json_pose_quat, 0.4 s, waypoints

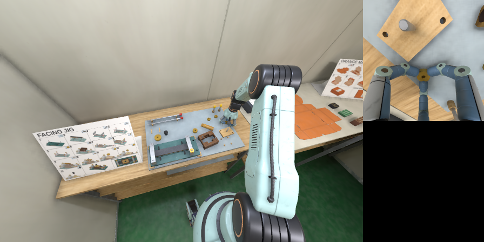R 485 -259 15, 1 -1 -100, 92 39 0, 20, tips 0 -18 132, 15 8 132, -16 9 132. Base. Camera 44 192 734, 59 -15 -79, -24 -97 0
{"arm": {"position": [0.485, -0.259, 0.015], "rotation": [0.005, 0.552, 0.834, 0.000], "gripper": 0.020, "thumb": [0.000, -0.018, 0.132], "index": [0.015, 0.008, 0.132], "middle": [-0.016, 0.009, 0.132]}, "base": [0.000, 0.000, 0.000]}

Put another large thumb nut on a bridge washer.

{"arm": {"position": [0.481, -0.241, 0.036], "rotation": [0.003, 0.486, 0.874, 0.000], "gripper": 0.005, "thumb": [0.000, -0.015, 0.130], "index": [0.010, 0.006, 0.130], "middle": [-0.011, 0.007, 0.130]}}
